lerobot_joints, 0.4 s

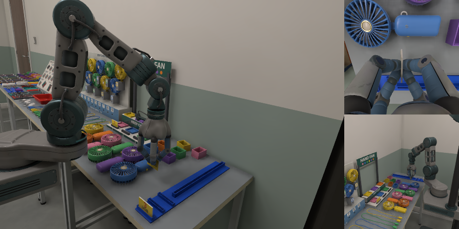R joints 44 -16 1 133 0 46 13, 420 -245 85, 0 0 -100, 75 -67 0, 2, tips 0 -10 156, 11 0 156, 0 11 157, -11 0 156. Torso joints 546. Base. Camera -7 -760 464, 67 68 -30, 73 -68 7
{"j1.pos": 43.9, "j2.pos": -15.9, "j3.pos": 1.3, "j4.pos": 132.6, "j5.pos": 0.4, "j6.pos": 46.1, "j7.pos": 13.4, "grip.pos": 1, "thumb_x.pos": 0.0, "thumb_y.pos": -10.4, "thumb_z.pos": 155.9, "index_x.pos": 11.5, "index_y.pos": 0.0, "index_z.pos": 155.8, "middle_x.pos": 0.0, "middle_y.pos": 10.9, "middle_z.pos": 156.6, "ring_x.pos": -10.7, "ring_y.pos": 0.0, "ring_z.pos": 156.3, "t1.pos": 546.1, "forward.pos": 0.0, "left.pos": 0.0, "turn_left.pos": 0.0}

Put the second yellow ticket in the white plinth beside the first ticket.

{"j1.pos": 30.7, "j2.pos": -20.4, "j3.pos": -2.8, "j4.pos": 135.5, "j5.pos": -0.1, "j6.pos": 47.6, "j7.pos": 31.5, "grip.pos": 0, "thumb_x.pos": 0.0, "thumb_y.pos": 10.4, "thumb_z.pos": 142.0, "index_x.pos": -19.3, "index_y.pos": 0.0, "index_z.pos": 132.8, "middle_x.pos": 0.0, "middle_y.pos": -22.8, "middle_z.pos": 131.4, "ring_x.pos": 21.2, "ring_y.pos": 0.0, "ring_z.pos": 132.4, "t1.pos": 546.2, "forward.pos": 0.0, "left.pos": 0.0, "turn_left.pos": 0.0}
